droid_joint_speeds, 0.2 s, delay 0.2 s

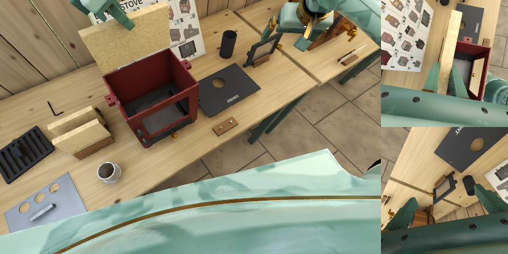R joints 43 62 -32 111 89 -111 88, 492 -403 291, 39 -14 -91, 34 94 0, 110. L joints 100 27 -88 90 115 -77 12, 545 27 387, 24 -41 -88, -94 -31 -12, 20. Torso joints 398. Base. Head -14 64. Camera 107 -17 654, 43 -11 -90, -25 -97 0

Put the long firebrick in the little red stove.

[0.00, 0.01, 0.00, 0.02, 0.01, -0.01, 0.02, 0.00, 0.01, 0.02, -0.01, 0.06, -0.05, 0.02, 0.06, 1.00, 0.000, 0.000, 0.000, 0.00, 0.00, 0.00]
